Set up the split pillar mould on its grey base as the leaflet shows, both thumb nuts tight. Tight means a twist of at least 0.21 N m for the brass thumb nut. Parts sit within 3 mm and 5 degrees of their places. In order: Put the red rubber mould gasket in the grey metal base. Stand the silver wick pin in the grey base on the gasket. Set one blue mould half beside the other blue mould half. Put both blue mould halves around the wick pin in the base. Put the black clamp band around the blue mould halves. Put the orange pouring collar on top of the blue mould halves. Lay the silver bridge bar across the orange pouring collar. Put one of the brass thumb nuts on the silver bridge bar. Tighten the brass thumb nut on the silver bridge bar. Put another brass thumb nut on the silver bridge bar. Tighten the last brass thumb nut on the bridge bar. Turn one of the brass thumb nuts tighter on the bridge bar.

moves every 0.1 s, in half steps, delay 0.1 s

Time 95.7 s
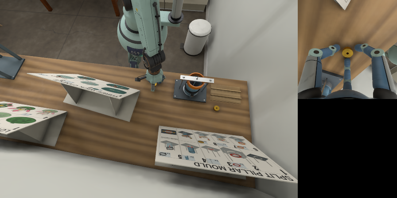C570 R500679339500600500517500599044t500470647i526515647m475515647e489533362

hold
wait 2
Rt500512500i490494500m509495500
Rt500506498i493496497m507496497
Rt500504500i496498500m504498500
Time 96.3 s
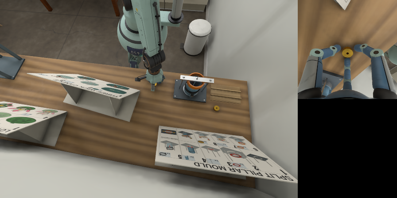C570 R500679339500600500517500599035t500475647i522513647m478513647e489533362

Rt500502499i498499499m502499499
Rt500510497i489494496m511494496
Rt500504500i497498500m503498500
Rt500499500i500500501m500500501
